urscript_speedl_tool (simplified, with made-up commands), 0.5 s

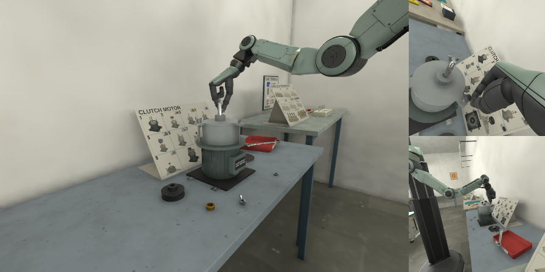R 69 76 811, 0 100 0, -100 0 -4, 0, tips 19 48 148, 22 66 150, 8 54 76, -13 52 68. Base. Camera 337, -1 24 97, 100 4 0

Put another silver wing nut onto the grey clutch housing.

speedl(in_tool([-0.001, -0.002, 0.016, 0.00, 0.00, 0.00]), a=5)
rq_move(255)
set_thumb([0.000, 0.000, 0.000])
set_index([0.000, 0.000, 0.000])
set_middle([0.000, 0.000, 0.000])
set_ring([0.000, 0.000, 0.000])
set_base([0.000, 0.000, 0.000])
